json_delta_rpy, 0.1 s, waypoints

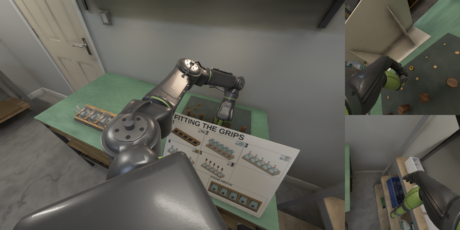R 507 -189 505, 0 0 -100, 100 0 0, 96, tips 15 -12 123, 21 106 124, 4 106 125, -13 107 122, -28 104 102. L 457 379 86, 1 0 -100, 77 64 1, 3, tips 15 -38 124, 24 -53 125, 6 -58 125, -10 -41 57, -21 -41 52. Base. Head 66 46. Camera 57 75 615, 28 63 -72, 91 -41 0

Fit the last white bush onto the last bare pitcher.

{"right": {"position": {"x": -0.6, "y": 0.2, "z": 0.4}, "rotation": {"roll": 0.0, "pitch": -0.1, "yaw": 0.0}}, "left": {"position": {"x": -5.9, "y": 5.4, "z": 29.7}, "rotation": {"roll": 0.0, "pitch": 0.3, "yaw": 0.0}, "grip": 0.00, "thumb": {"thumb_x": 0.3, "thumb_y": -8.8, "thumb_z": -2.6}, "index": {"index_x": -0.8, "index_y": 3.3, "index_z": -1.1}, "middle": {"middle_x": -0.3, "middle_y": 5.9, "middle_z": -2.7}, "ring": {"ring_x": 0.1, "ring_y": 0.0, "ring_z": 0.0}, "little": {"little_x": 0.4, "little_y": 0.0, "little_z": 0.3}}, "base": {"forward": 0.1, "left": 0.1, "turn_left": 0.0}, "head": {"pan": -0.1, "tilt": 0.0}}
